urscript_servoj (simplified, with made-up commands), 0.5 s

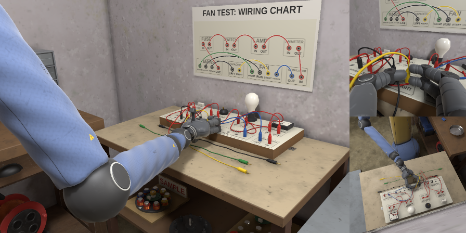R joints 11 29 -31 83 15 -3 120, 940 -278 64, 98 17 -8, 17 -98 4, 3, tips 0 -14 158, 15 11 160, -15 13 160. Torso joints 920. Base. Camera -93 -909 496, 75 58 -32, 60 -80 -4
servoj([0.1998, 0.4992, -0.5457, 1.4525, 0.2570, -0.0449, 2.0911])
rq_move(250)
set_thumb([0.000, -0.014, 0.158])
set_index([0.015, 0.011, 0.160])
set_middle([-0.015, 0.013, 0.160])
set_torso([0.920])
set_base([0.000, 0.000, 0.0000])

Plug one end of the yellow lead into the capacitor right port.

servoj([0.1976, 0.4975, -0.5453, 1.4494, 0.2575, -0.0417, 2.0941])
rq_move(226)
set_thumb([0.000, -0.020, 0.158])
set_index([0.015, 0.018, 0.160])
set_middle([-0.015, 0.022, 0.160])
set_base([0.000, 0.000, -0.0003])
